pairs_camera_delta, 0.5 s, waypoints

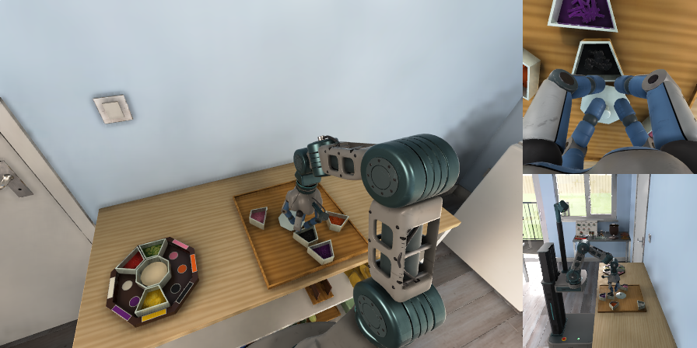R 130 162 795, 0 76 65, -94 -23 27, 24, tips 0 -21 158, 21 0 158, 0 22 157, -21 0 158. Base. Camera 724, 0 -76 -65

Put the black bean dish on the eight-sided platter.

position x=+20 y=+3 z=+7 rotation rx=+0.1 ry=+0.3 rz=-0.2 grip=-1 thumb thumb_x=+0 thumb_y=+0 thumb_z=+0 index index_x=+0 index_y=+0 index_z=+0 middle middle_x=+0 middle_y=+1 middle_z=+0 ring ring_x=+0 ring_y=+0 ring_z=+0 | base forward=+0 left=+0 turn_left=+0.0
